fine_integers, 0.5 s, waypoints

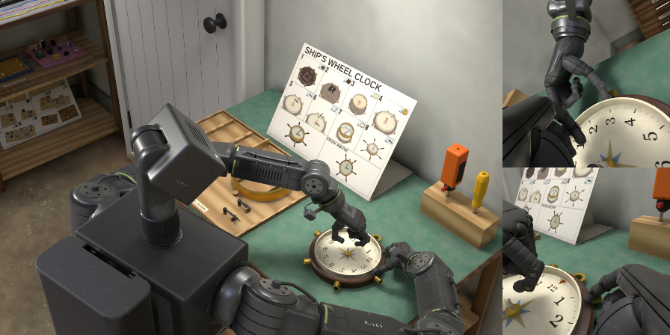R 570 -194 833, -13 66 -74, 98 20 1, 41, tips 17 3 104, 15 75 106, 5 37 61, -8 34 54, -18 33 49. L 552 -109 856, 0 0 -100, -34 94 0, 13, tips 14 -21 90, 14 -58 92, 5 -36 62, -9 -34 54, -18 -33 49. Base. Camera -530 -652 2054, 61 48 -63, 61 -79 -1
57035,-19358,83270,-15770,-19504,-6240,4051,1685,281,10426,1501,7516,10574,534,3666,6107,-806,3392,5412,-1776,3288,4875,55237,-10947,85557,-5462,30928,-25,1339,1443,-2120,9029,1408,-5822,9151,532,-3615,6219,-858,-3420,5392,-1767,-3311,4936,0,0,0

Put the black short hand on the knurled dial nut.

56969,-19315,82610,-15808,-19489,-6079,3828,1190,382,10458,1199,7463,10568,532,3666,6096,-812,3402,5467,-1720,3286,4930,55280,-10957,86178,-5328,30960,-7,1526,1441,-1928,9429,1313,-6081,9649,533,-3618,6237,-858,-3420,5492,-1735,-3321,4970,0,4,1
